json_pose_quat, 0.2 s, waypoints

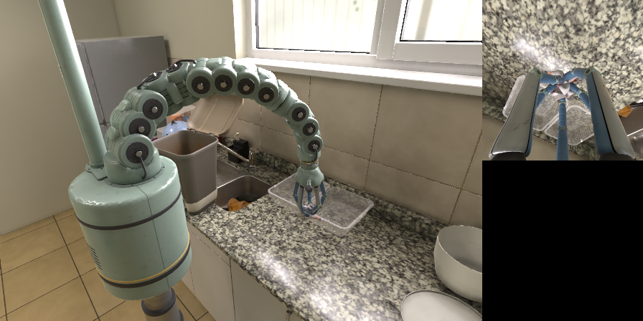R 524 -263 146, 6 -4 -100, 31 95 -2, 5, tips 0 -6 191, 12 -4 191, 6 8 191, -5 7 191, -12 -4 192. Camera -193 -750 790, 57 69 -45, 75 -66 -5
{"arm": {"position": [0.524, -0.263, 0.146], "rotation": [0.032, 0.156, 0.987, -0.014], "gripper": 0.005, "thumb": [0.000, -0.006, 0.191], "index": [0.012, -0.004, 0.191], "middle": [0.006, 0.008, 0.191], "ring": [-0.005, 0.007, 0.191], "little": [-0.012, -0.004, 0.192]}}

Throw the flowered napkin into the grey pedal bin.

{"arm": {"position": [0.525, -0.263, 0.146], "gripper": 0.000, "thumb": [0.000, 0.002, 0.187], "index": [-0.002, 0.000, 0.187], "middle": [-0.002, -0.002, 0.186], "ring": [0.001, -0.002, 0.186], "little": [0.002, 0.001, 0.186]}}
